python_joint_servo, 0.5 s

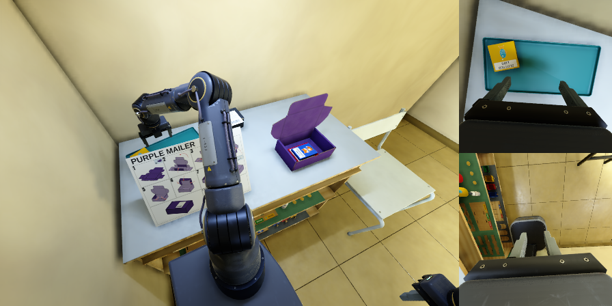R joints -28 28 -14 110 -17 49 27, 413 -123 163, 0 0 -100, 0 -100 0, 36. L joints 71 35 -55 77 49 54 -33, -61 744 130, -4 23 -97, 99 16 0, 102. Torso joints 572. Base. Head 66 50. Camera 3 72 741, 26 58 -77, 91 -41 0
right.servo_j([-0.489, 0.490, -0.245, 1.917, -0.288, 0.859, 0.465])
right.gripper.move(0.036)
left.servo_j([1.241, 0.618, -0.957, 1.351, 0.858, 0.939, -0.583])
left.gripper.move(0.102)
torso.move(0.572)
base.move(0.000, 0.000, 0.000)
head.move(1.152, 0.879)

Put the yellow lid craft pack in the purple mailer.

right.servo_j([-0.489, 0.489, -0.246, 1.917, -0.288, 0.861, 0.465])
left.servo_j([1.557, 0.879, -0.917, 1.034, 1.004, 1.018, -0.415])
head.move(1.150, 0.879)
